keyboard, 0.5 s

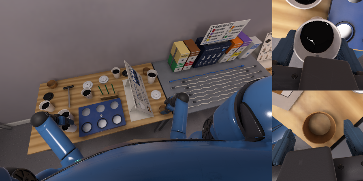R 222 864 345, -27 96 12, 41 0 91, 94. L -465 780 193, -4 99 14, 97 1 24, 79. Base. Head -14 60. Camera 954, 0 87 50, 100 0 0

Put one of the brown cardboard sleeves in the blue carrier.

L> d67 r5 w93 x2
